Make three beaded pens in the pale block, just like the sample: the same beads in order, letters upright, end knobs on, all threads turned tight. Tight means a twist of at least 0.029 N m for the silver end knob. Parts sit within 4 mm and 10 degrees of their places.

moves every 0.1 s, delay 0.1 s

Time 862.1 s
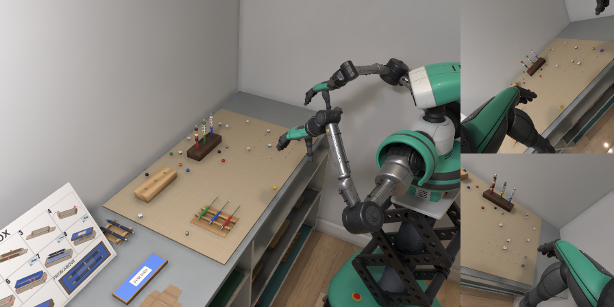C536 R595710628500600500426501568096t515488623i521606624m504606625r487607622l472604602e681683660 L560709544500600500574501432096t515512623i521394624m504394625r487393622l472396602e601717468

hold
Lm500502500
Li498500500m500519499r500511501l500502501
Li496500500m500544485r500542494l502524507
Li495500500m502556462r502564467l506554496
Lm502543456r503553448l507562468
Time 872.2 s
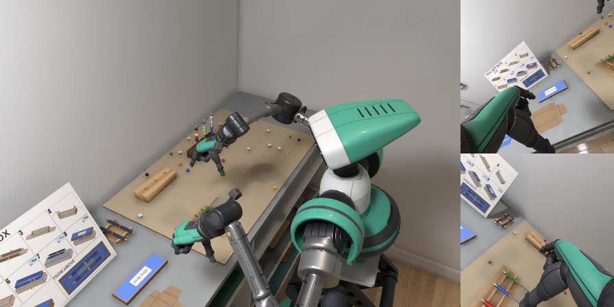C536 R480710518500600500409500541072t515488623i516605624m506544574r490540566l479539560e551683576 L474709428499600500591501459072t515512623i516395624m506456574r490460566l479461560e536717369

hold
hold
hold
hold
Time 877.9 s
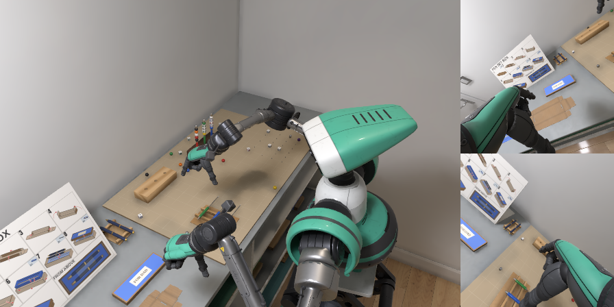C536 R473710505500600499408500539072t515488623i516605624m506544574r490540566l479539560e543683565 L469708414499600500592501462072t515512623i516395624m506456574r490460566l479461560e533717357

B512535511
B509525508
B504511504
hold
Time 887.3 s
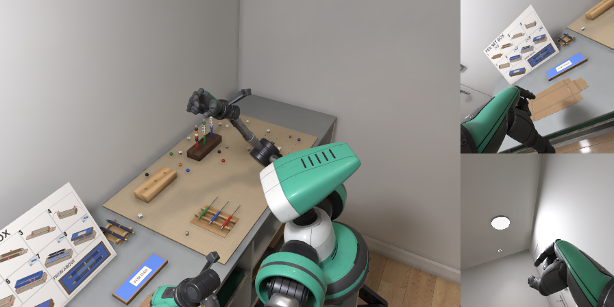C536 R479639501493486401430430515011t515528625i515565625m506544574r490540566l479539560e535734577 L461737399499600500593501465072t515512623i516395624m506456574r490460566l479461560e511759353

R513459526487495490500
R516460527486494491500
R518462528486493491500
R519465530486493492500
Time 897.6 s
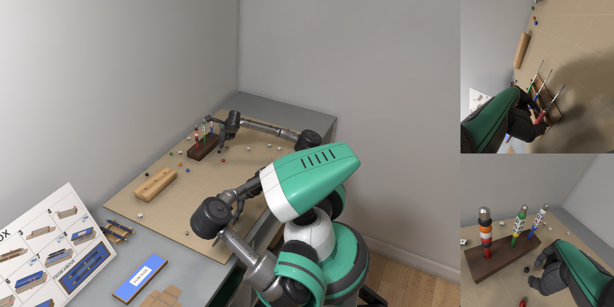C536 R490756622480598500502501600011t515528625i515565625m506544574r490540566l479539560e582734592 L498763513475587457587500450011t515472625i515435626m506456575r490460566l479461559e486702451

hold
R500500500
hold
Li499499499
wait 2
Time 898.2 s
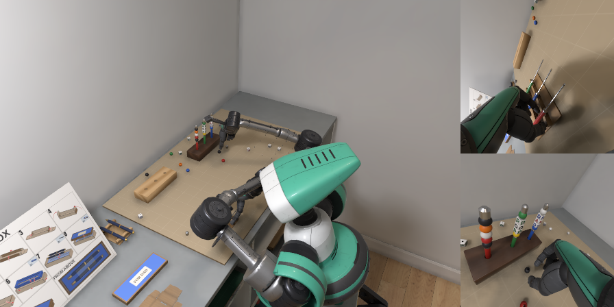C536 R490756622479598500502501600011t515528625i515565625m506544574r490540566l479539560e582734592 L498763513475587457587500450011t515472625i515435625m506456575r490460566l479461559e486702451

R498508504 L500500501t500496499i500502500
R496517507501499500500 L500500501499500501500t500494500i500503501
R495521507 L500500501
R496520506 L500500501500500500500i501505500
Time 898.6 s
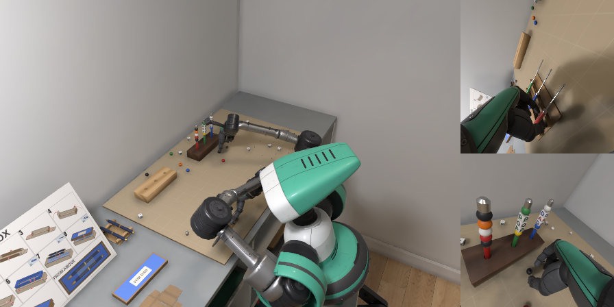C536 R489761624480598500501500600011t515528625i515565625m506544574r490540566l479539560e581735592 L498763513475586456587500450007t514468624i515436626m506456574r490460566l479461559e486702452

R498516503 Lt501495500i501507500
R499511500 L501498500t501495500i501507500
R500506499 L501491500t501494500i501507500
L499483501501500500500t501500499i501508499
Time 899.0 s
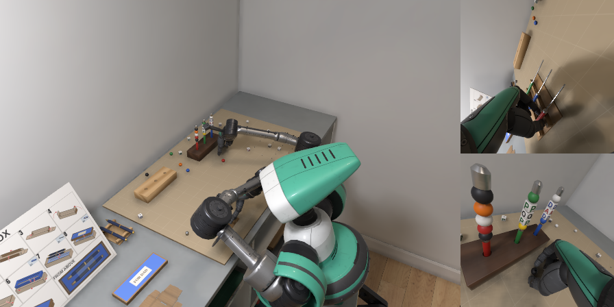C536 R488767625479598501501500600011t515528625i515565625m506544574r490540566l479539560e582736592 L498762513475586456587500450000t515464625i516442626m506456574r490460566l479461559e486702452

L492479503504500498500t501495498i501507498r500500499
Rt499500500 L483479506507499496500t501489496i502511495m500500497r500500497l500500498e496489481
L475484509511499494500t501482494i502513494l501500497e495488476
L470490512515499493500m500500497r500500497e489498475
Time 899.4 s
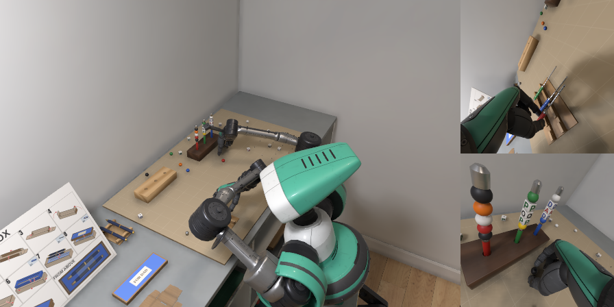C536 R488767625479598500501500600011t515529624i515565625m506544574r490540566l479539560e582736592 L493754516479591463587500451000t515464624i516445626m506456573r490460565l478461558e485699447

L467494513516498493500t502484495i502514495m500500497r500500497l501499497e484508475
Rt499499500 L466494513517498493500m500500497r500500497
L466494513517499492500m500500497r500500497l500500498e481520477
L466494513517499492500t503486495i503515494m500500497r500500497l500500498
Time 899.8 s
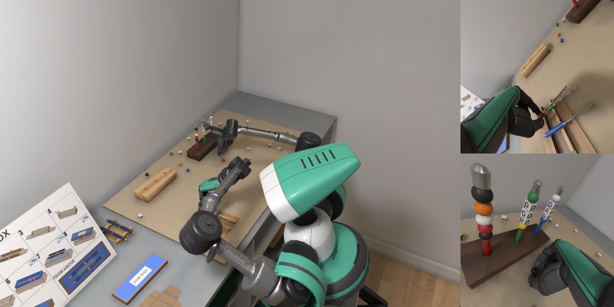C536 R488767625479598500501500600010t515529624i515565625m506544574r490540566l479539560e582736592 L479751522490599486588502453000t514462624i516444626m506456569r490460561l479460555e479700437

L466494513517498493500
Rt499499500 L467494513517498493500m500500497r500499497l500499498
L467495513516498492500
L466495512516499492500m500500497l500499498e492516487
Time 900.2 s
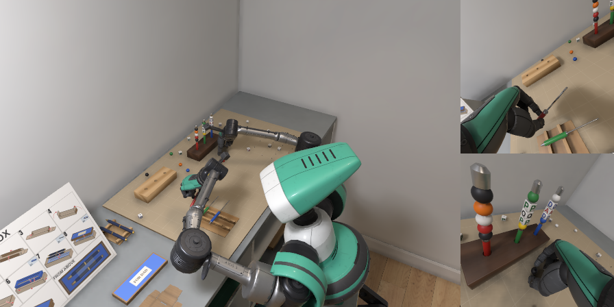C536 R488767625479598500501500600011t515528624i515565625m506544574r490540566l479539560e582736592 L465749529502599510589503455000t515463624i517444626m506456566r490459558l478459553e473709429

L467495513517499493500e493516487
L467495513517498493500m500499498r500499499l500499499e494516490
L467495513517498492500
L467495513517498492500
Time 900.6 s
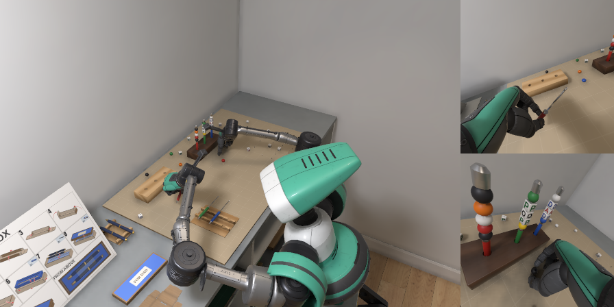C536 R488767625479598500501500600011t515528624i515565625m506544574r490540566l479539560e582736592 L451746535513593534591503458000t515463624i517444626m506456564r490459557l478458551e470716424

L467496513517498493500r499499499
L467496514517498493500
L467496514517498492500
L468497514517498492500e498517507
